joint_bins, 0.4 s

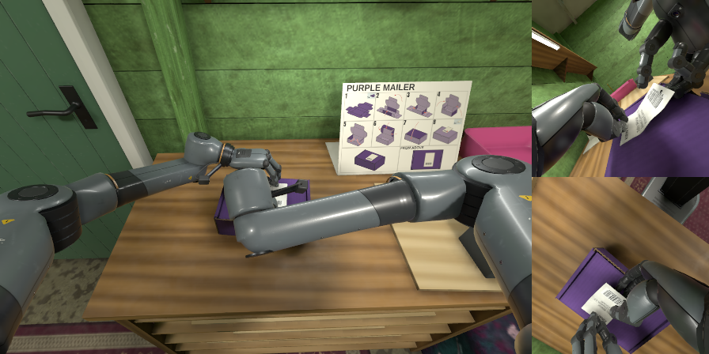R joints 72 39 -84 124 49 -93 -76, 505 -10 115, 89 -10 -45, -45 -5 -89, 23, tips 17 26 124, 26 70 124, 6 62 122, -13 41 65. L joints 63 40 -82 61 -11 57 71, 596 -20 97, -4 -58 -82, 7 81 -58, 0, tips 16 -43 122, 24 -53 125, 6 -51 124, -13 -42 58. Torso joints 623. Base. Head 0 45. Camera 129 1 581, 71 0 -71, 0 -100 0

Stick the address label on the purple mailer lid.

128 128 128 128 128 128 128 82 128 128 128 128 128 128 128 132 128 128 128 129 128 128 128 127 128 129 128 0 128 128 128 128 128 128 128 127 129 128 128 128 128 128 128 128 128 128
